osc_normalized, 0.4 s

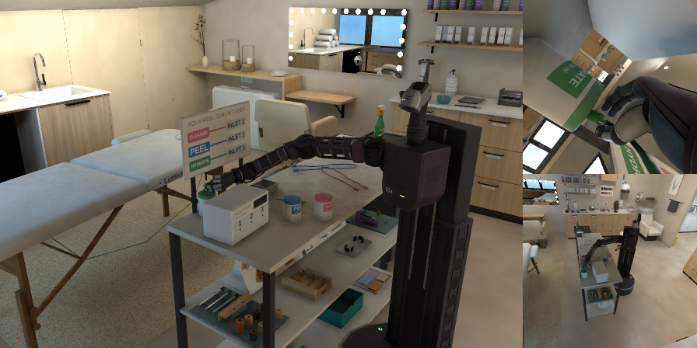R 598 -567 986, 87 -49 -9, 49 87 3, 21, tips 13 23 104, 20 56 105, 6 55 105, -9 34 54, -18 33 50. Base. Camera 1338 1076 1713, -49 -80 -35, -85 52 0

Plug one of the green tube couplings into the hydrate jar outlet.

[-0.003, -0.012, -0.021, 0.029, 0.037, 0.000, 0.45, 0.000, 0.000, 0.000, 0.000, 0.000, 0.000, 0.000, 0.006, 0.000, 0.000, -0.003, 0.008, 0.000, 0.000, 0.000, 0.000, 0.000, 0.000]
